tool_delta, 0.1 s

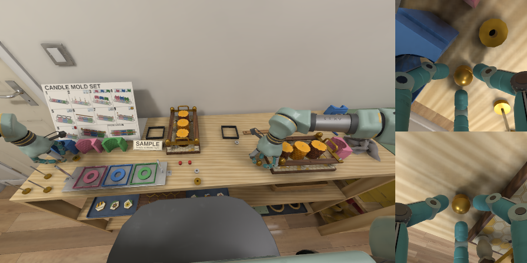R 288 520 328, 0 100 0, 100 0 5, 35, tips 0 -26 147, 22 12 146, -22 13 147. L -647 525 346, -3 99 13, 92 7 -38, 34, tips 0 25 146, 22 -13 146, -22 -12 146. Base. Head -4 45. Camera 552, 0 71 70, 100 0 0

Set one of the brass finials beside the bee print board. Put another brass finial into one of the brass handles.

R500500506501500500499t500500500i500500500m500500500 L499500506500500500501t500500500i500500500m500501500 B500500500
